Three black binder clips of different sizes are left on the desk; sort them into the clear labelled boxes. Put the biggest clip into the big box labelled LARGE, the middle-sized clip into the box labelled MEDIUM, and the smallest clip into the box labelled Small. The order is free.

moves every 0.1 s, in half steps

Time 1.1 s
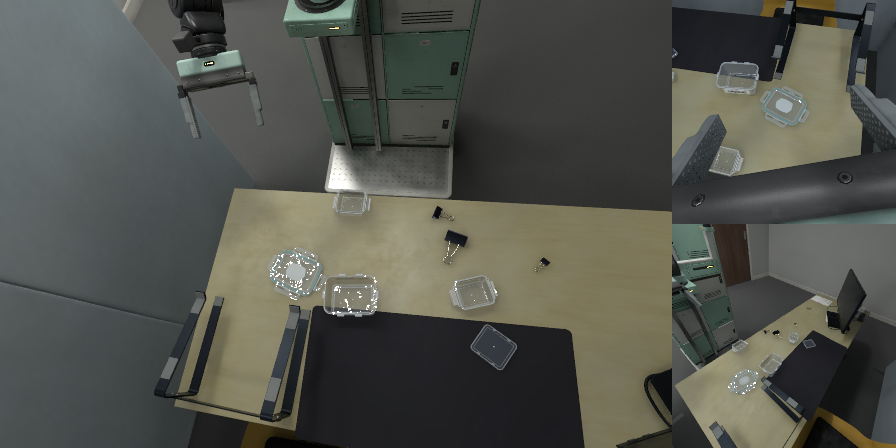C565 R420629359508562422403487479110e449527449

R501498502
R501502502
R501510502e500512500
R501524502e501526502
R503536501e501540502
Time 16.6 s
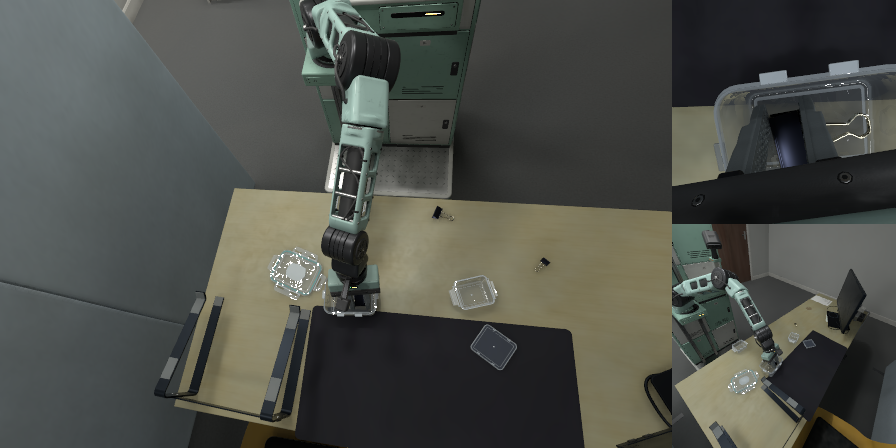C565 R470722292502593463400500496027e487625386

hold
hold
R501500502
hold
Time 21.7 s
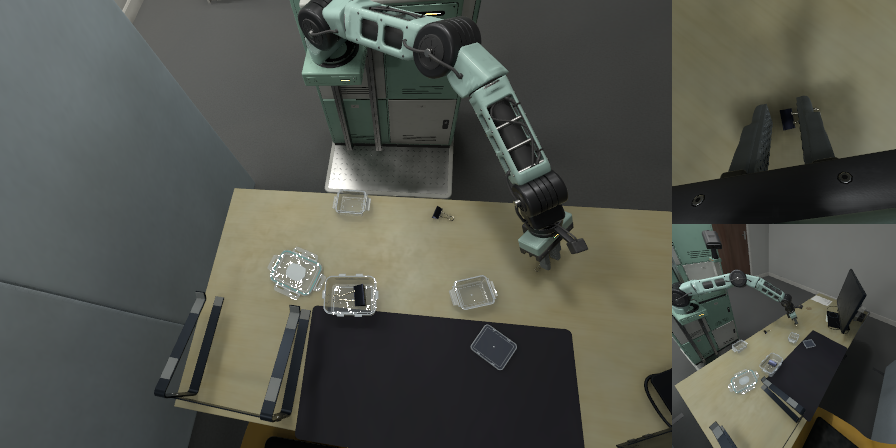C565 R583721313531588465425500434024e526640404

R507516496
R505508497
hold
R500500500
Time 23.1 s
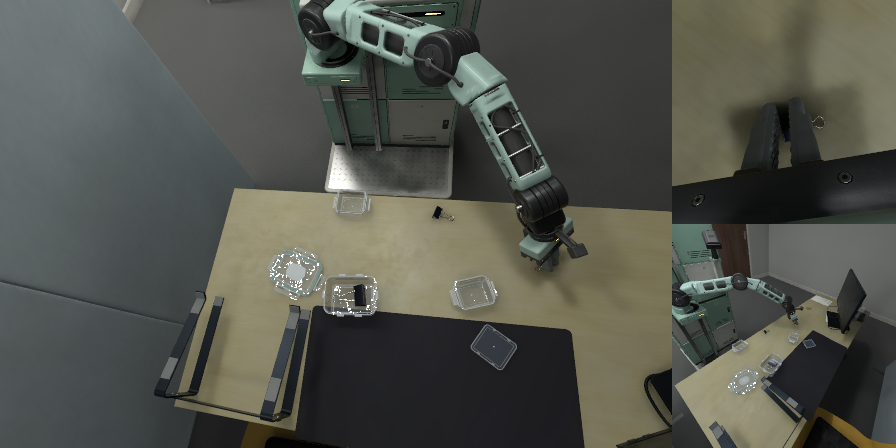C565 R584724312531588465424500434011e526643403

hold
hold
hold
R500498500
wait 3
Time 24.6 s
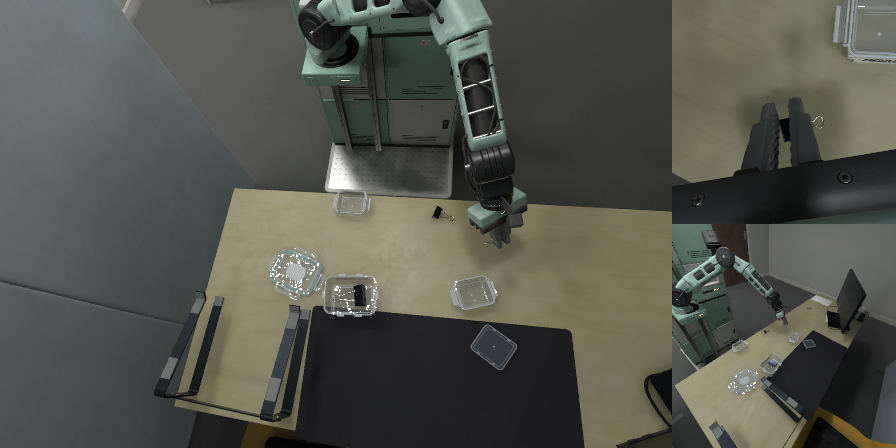C565 R555711323522588457411500455011e520611415

R395488543501528502500
R398490544501528502500
R397492542501528502500
R395492543500526500500
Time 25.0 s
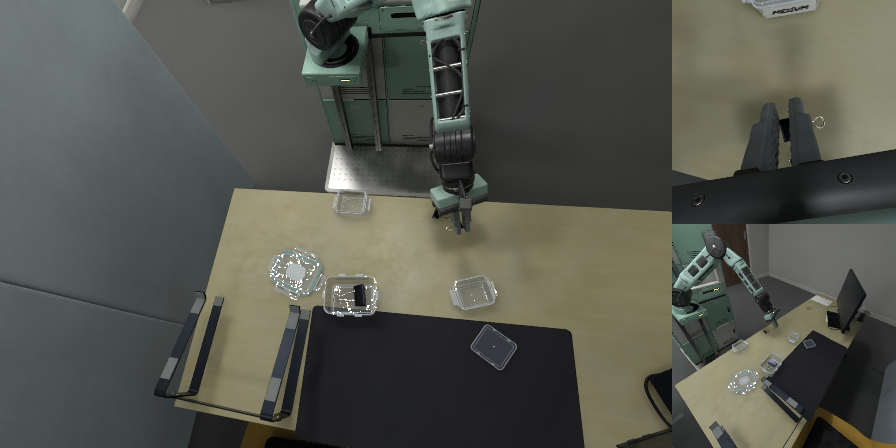C565 R531709333512588454403500476011e514600421

R395494543500528500500e474462523
R395494543501528502500e476468522
R398496544501526502500e469468514
R393496544500528500500
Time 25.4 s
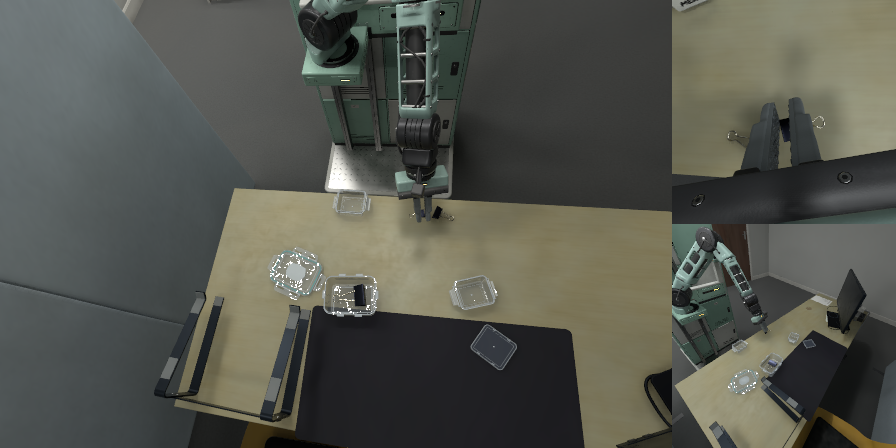C565 R509708342503588453400500495011e507592425

R395498543500528500500
R395500543501528502500
R397502542501526502500
R396504545500526500500
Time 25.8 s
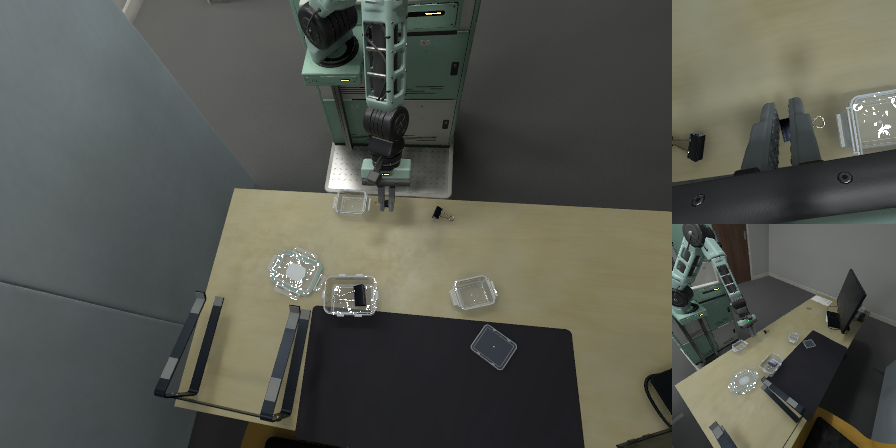C565 R490708350494588453401500512011e495585424

R396506545500526500500
R400506543500526500500
R419510533500522500500
R440512525500516500500
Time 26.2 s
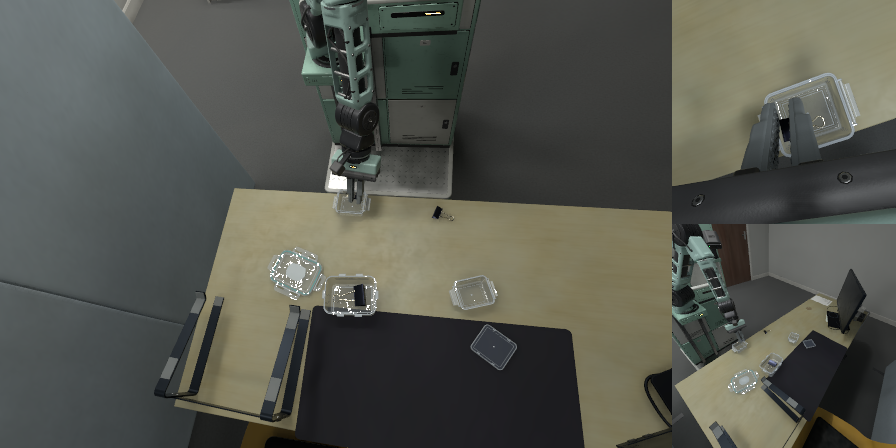C565 R469710358486588455405500531011e478581422

R467508515
hold
hold
R503500501500502500500
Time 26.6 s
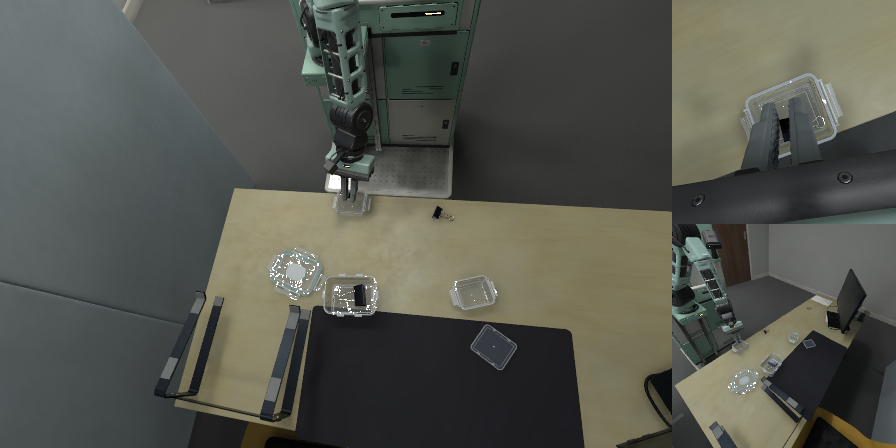C565 R466711360485588455406500533011e474581421

hold
R500498500
hold
R501510502
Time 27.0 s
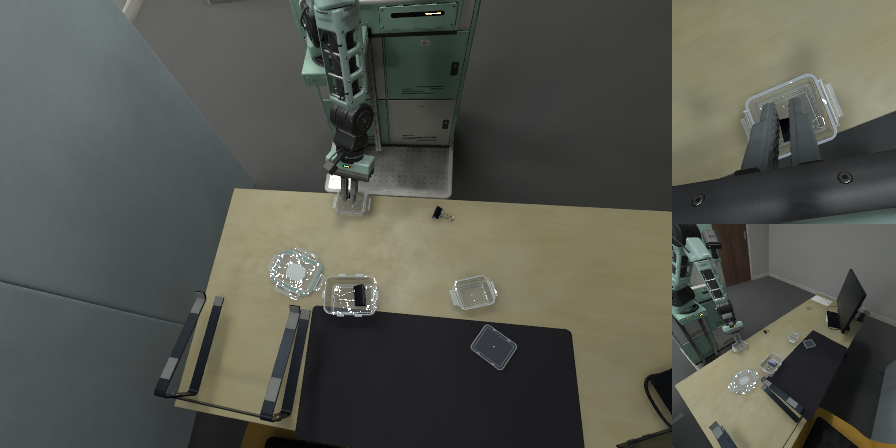C565 R466711359484588456406500534011e475581421

R501532502
R501544502e466528453
R501544502500498500500e459530452
R501534502e464526461
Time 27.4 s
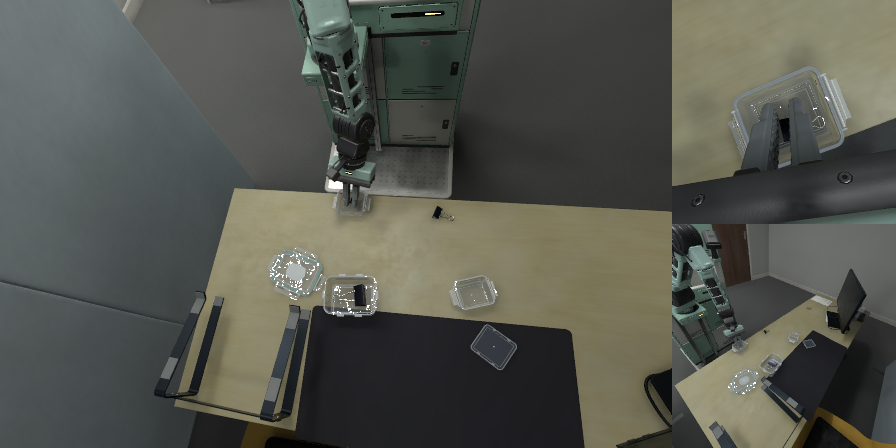C565 R466720360484588456406500533011e469586413

R501526502e472520470
R501516502e482514483
Re491506494
hold
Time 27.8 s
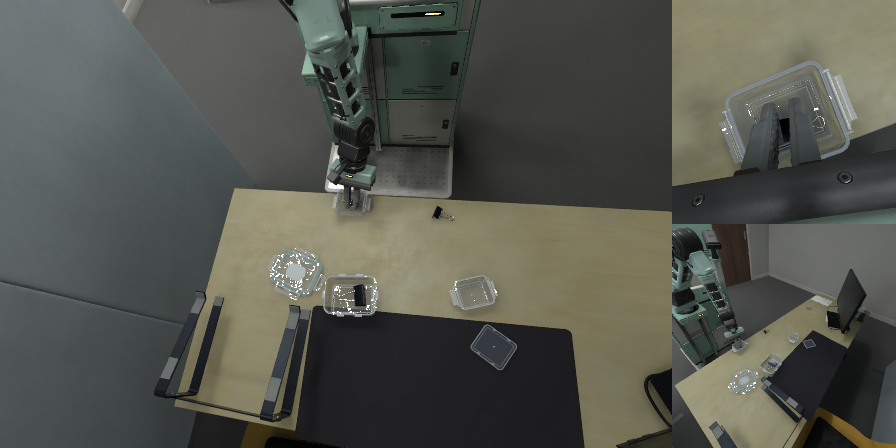C565 R466723360485588456406500533011e465589408

hold
R501498502500500500510
R501498502500500500504
hold
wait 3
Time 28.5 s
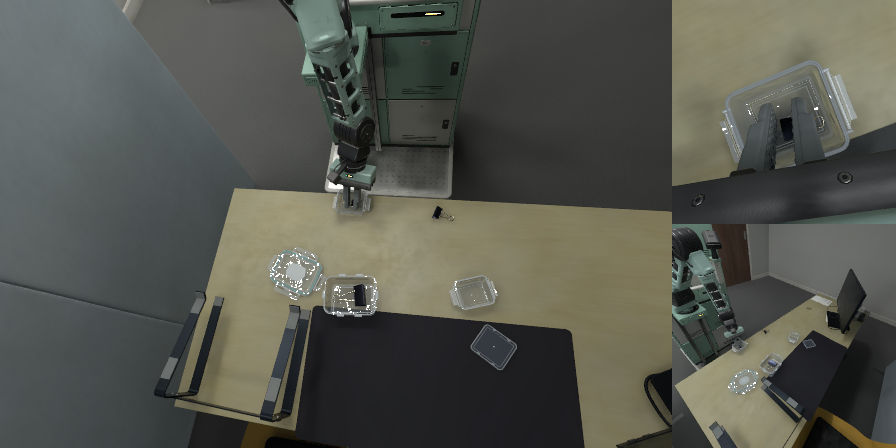C565 R466723360485588456406500533015e465589409

hold
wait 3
R500460500
R503424501
R514422501500502500500
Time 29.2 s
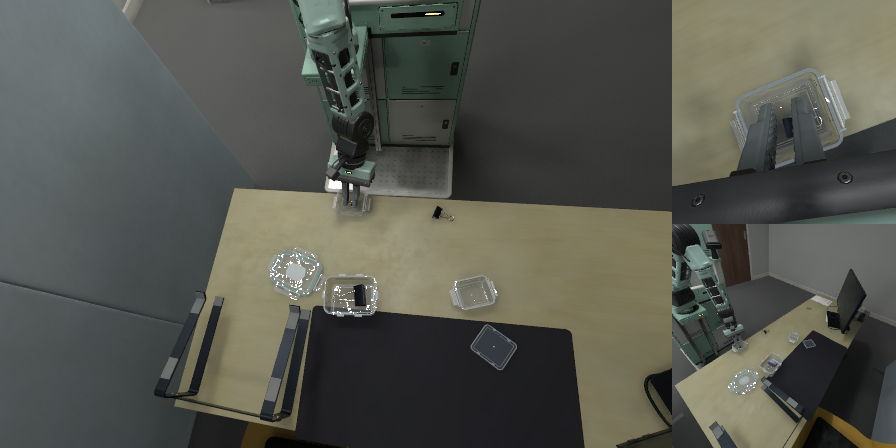C565 R466718359485588455406500533015e468584416

R528444499
R536456494503502501524
R551468492503504501500e546492528
R573482488503506498500e518500506
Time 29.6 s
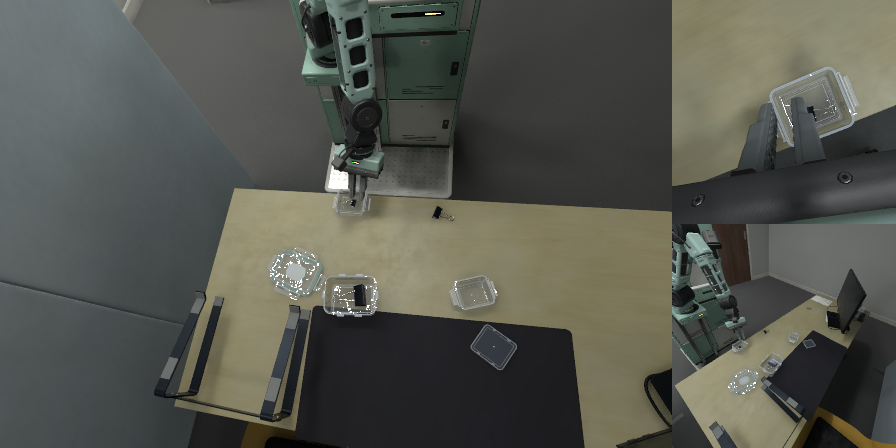C565 R474706358484589457406500535022e478579426

R585496490505506497500
R597500490505506497500
R608502488506508499500
R611504486506508499500
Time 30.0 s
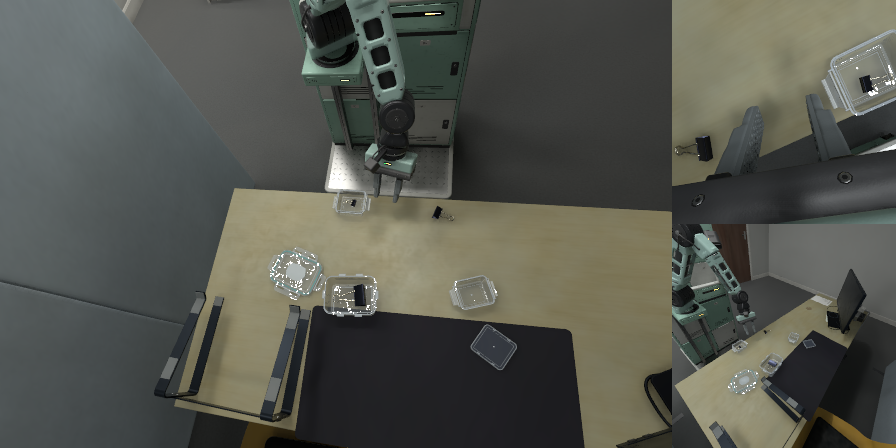C565 R490705356484590460408500538039e481582422

R611508486505508497500
R609512487505508497500
R602516487505508497500
R580520488503506498500
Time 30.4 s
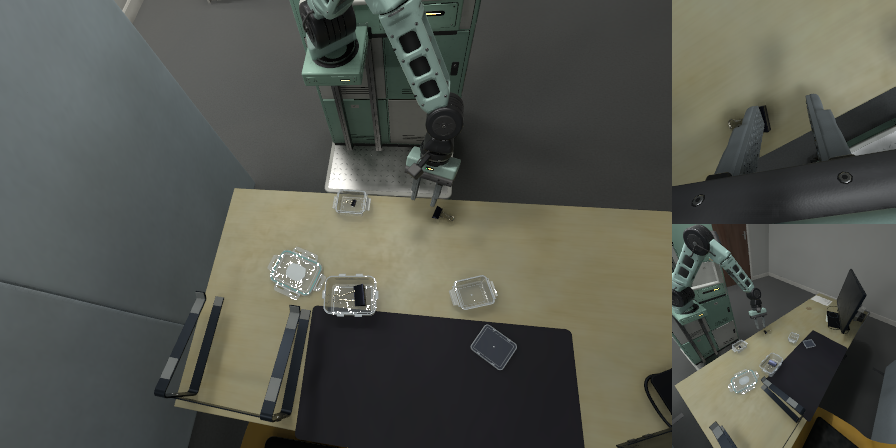C565 R515708353483592466411500545039e489589415

R557522493
R527514498502502499500
hold
R500498500
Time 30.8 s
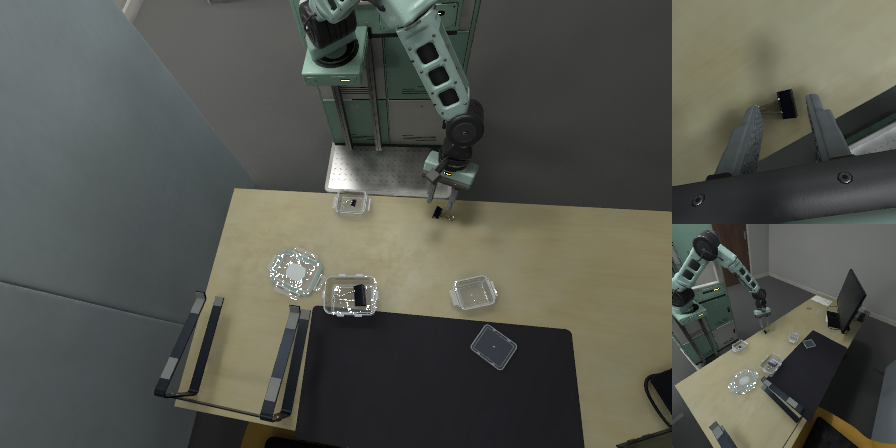C565 R523711351482593468411499546039e493593412

hold
hold
R497514495
R493536488500498500500
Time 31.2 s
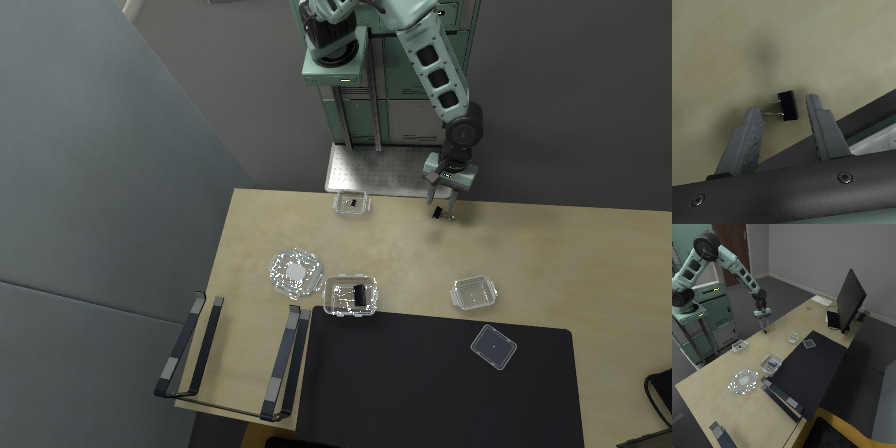C565 R522713351483593468411500546039e493594411

R491548485
R492546486
R493534488
R495526491
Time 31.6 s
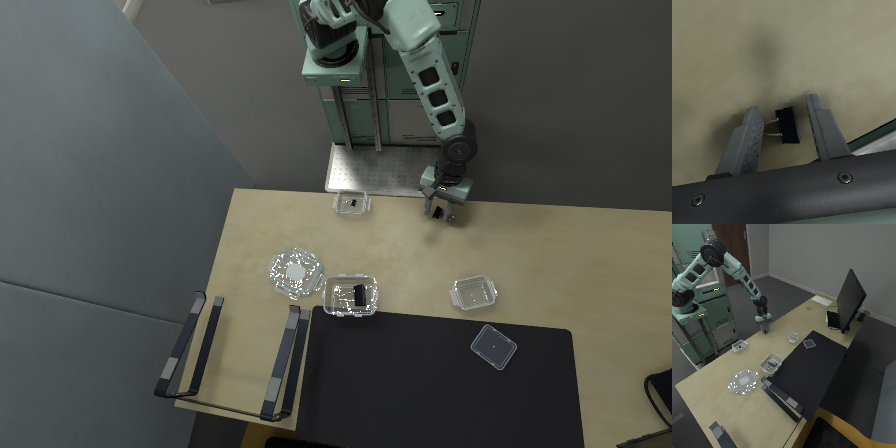C565 R521722348483593468411500545039e496600407

R497514495
R499508498
hold
hold
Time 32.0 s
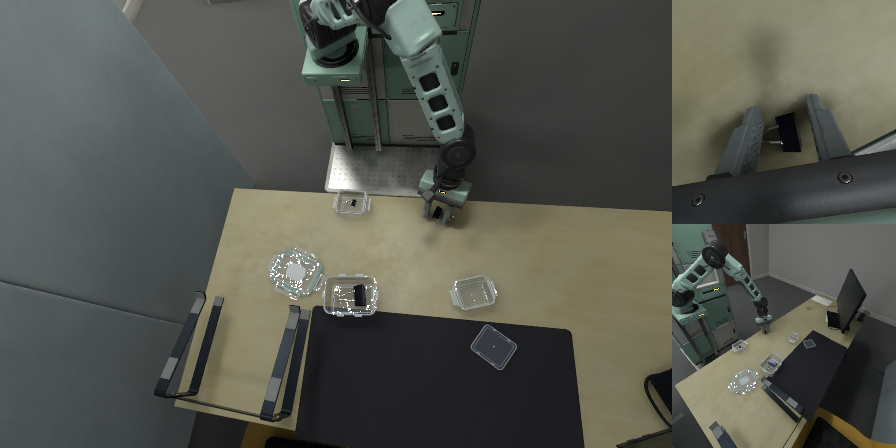C565 R520724347483593467411500545039e496602405

R499498503499500498471
hold
hold
hold
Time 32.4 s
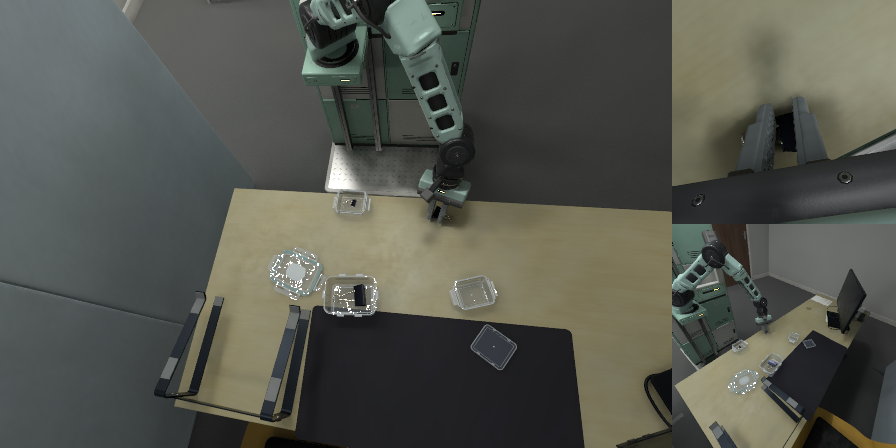C565 R520724347484593467411500545017e496601406

hold
hold
R505464485499492503493
R509434469499482503500
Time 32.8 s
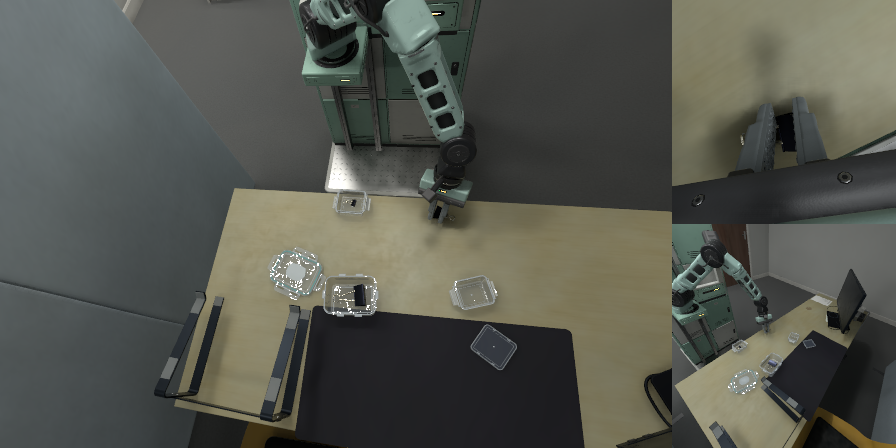C565 R521722346484593467410500544016e495600406

R516432450501472502500
R520454436502466503500
R523470430500462504500
R522476428499460503500
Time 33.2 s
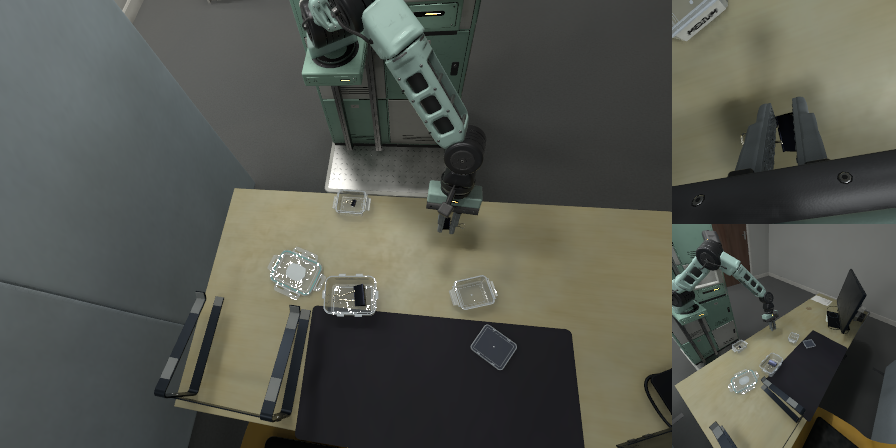C565 R525710332490593464402497518016e487600402

R522482428499460503500
R522486428499460503500
R522490428498460504500
R522494428498460504500
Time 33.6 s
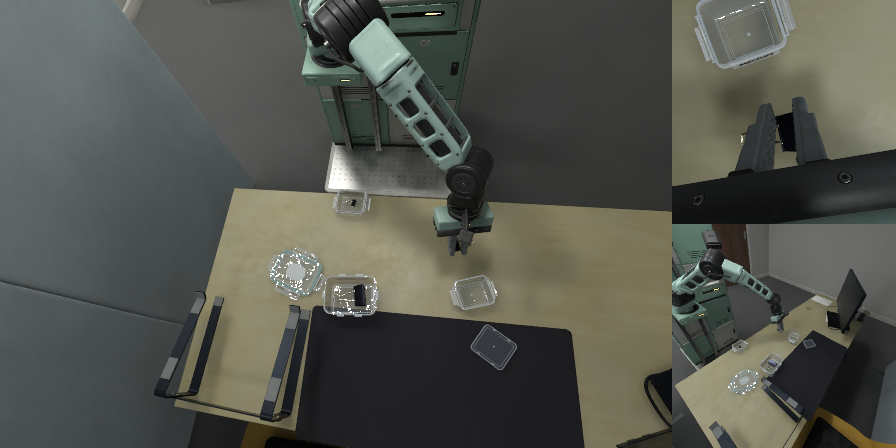C565 R529708319497593463400495493016e482608394

R522496428498460504500e490554461
R523498430499460503500e494558464
R525500430498462504500e497566464
R523504430498462504500e498574466
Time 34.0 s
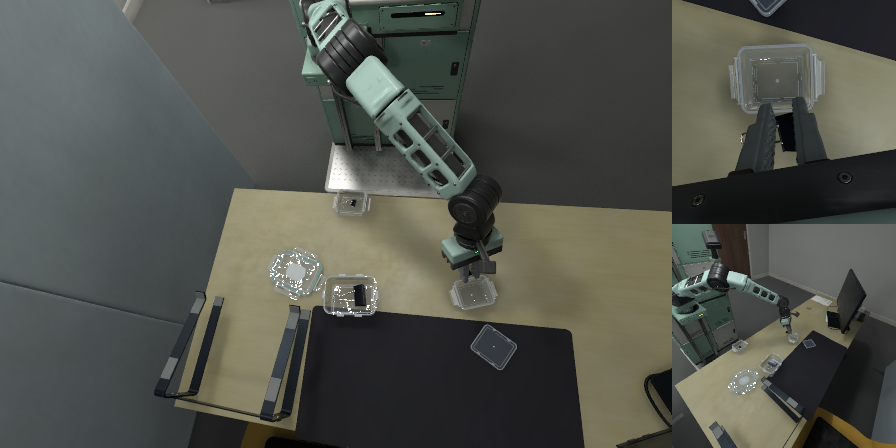C565 R534708302506593463408491463016e480621386

R517510443498468504500
R512514458498476501500
R508510479498486501500
hold
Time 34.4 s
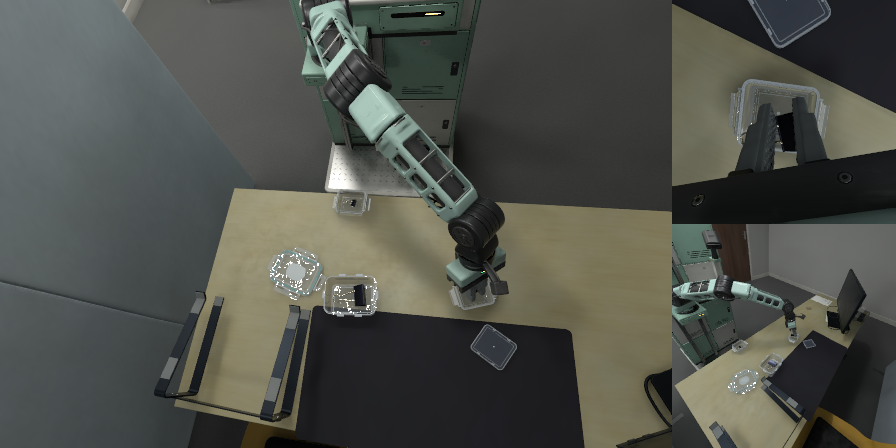C565 R536711294510592463414490449016e481633381

hold
R501498502
hold
R501510502
R498530501
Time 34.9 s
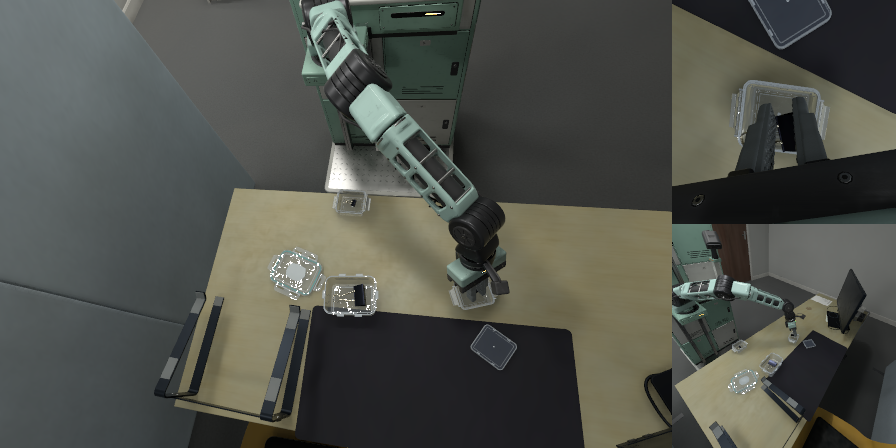C565 R536711294510592463414490450016e482633381

R498544501
R498544501
R501534502
R501526502
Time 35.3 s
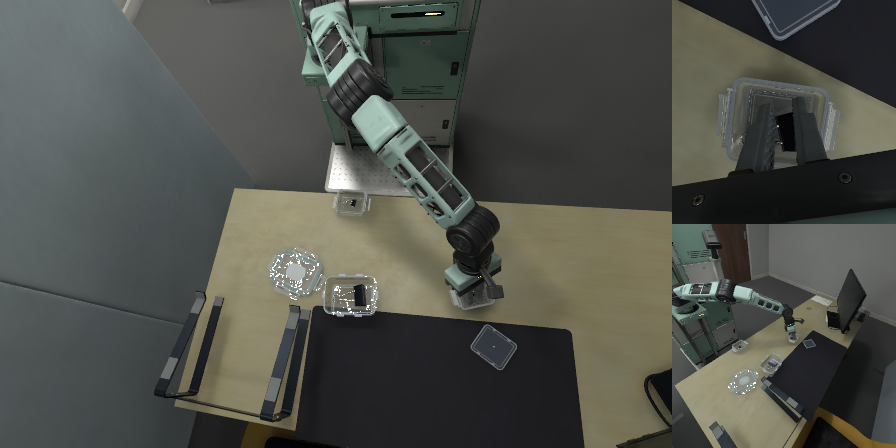C565 R536720294510592463414490450016e482638380

R501514502
R499506503
hold
hold
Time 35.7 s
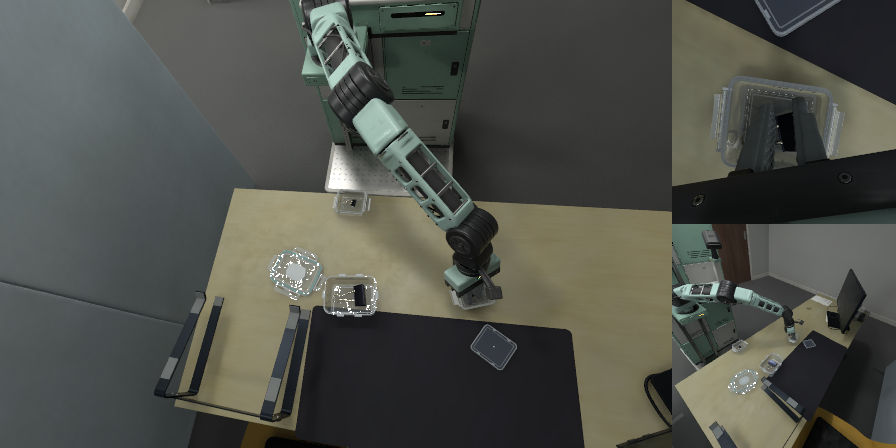C565 R536723294510592463414490450016e482639380

hold
R500498500500500500510
R500498500500500500503
R501480502
R499450503
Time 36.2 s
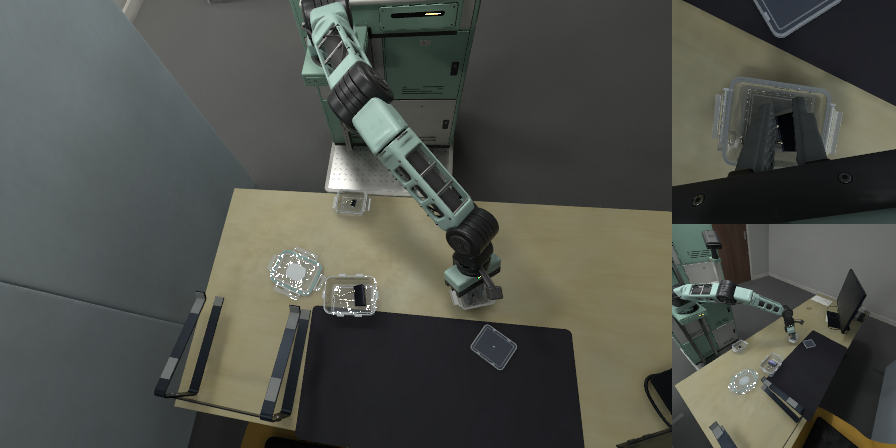C565 R536722294510592463414490450016e482639380

R498420504500500500540
R496408509500500500540
R494408520500500500540
R488414533500500500540
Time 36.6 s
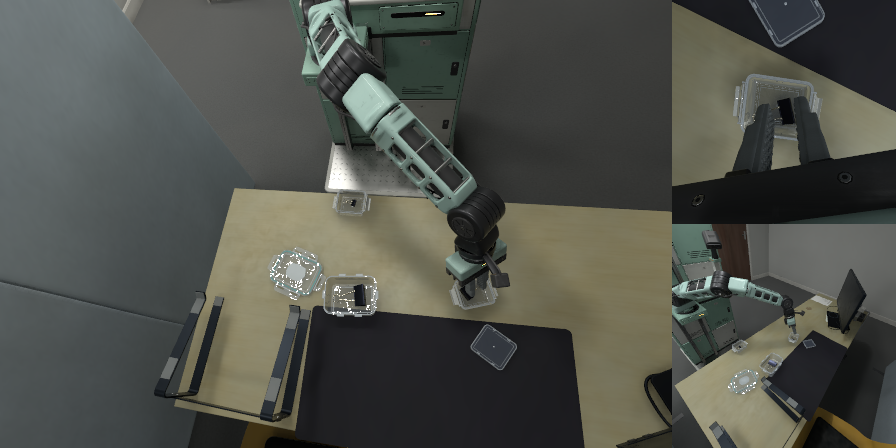C565 R535702296511592463414490450022e479628383

R485428540500500500540
R485446537500500500540
R489466528500500500540e488458522
R495486515501500502540
